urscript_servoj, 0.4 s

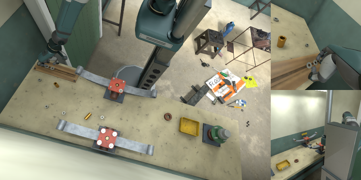R joints -35 75 77 -9 0, 584 388 40, 0 0 -100, 82 58 0, 17, tips 17 25 107, 17 69 108, 6 44 74. Torso joints 824. Base. Camera 112 741 866, -9 -41 -91, -95 -24 21
servoj([-0.6138, 1.3003, 1.3478, -0.1522, -0.0013])
rq_move(211)
set_thumb([0.017, 0.025, 0.107])
set_index([0.017, 0.069, 0.108])
set_middle([0.006, 0.044, 0.074])
set_torso([0.824])
set_base([0.000, 0.000, 0.0000])

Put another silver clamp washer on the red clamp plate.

servoj([-0.6198, 1.3419, 1.3120, -0.1581, 0.0034])
rq_move(210)
set_thumb([0.016, 0.024, 0.107])
set_base([0.000, 0.000, -0.0002])
